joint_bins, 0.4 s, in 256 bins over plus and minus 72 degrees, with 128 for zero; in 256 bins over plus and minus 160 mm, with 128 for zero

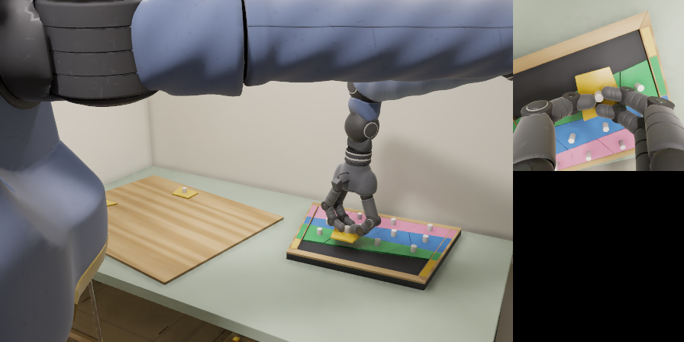R joints 95 77 -112 106 -70 -2 70, 610 -599 56, 3 5 -100, 68 73 5, 3, tips 0 -15 158, 15 14 161, -15 6 159. Torso joints 764. Base. Camera -517 -470 600, 94 8 -33, 8 -100 0

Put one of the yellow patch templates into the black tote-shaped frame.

127 142 131 125 126 128 108 0 128 129 127 128 126 127 128 127 127 128 128 128 128
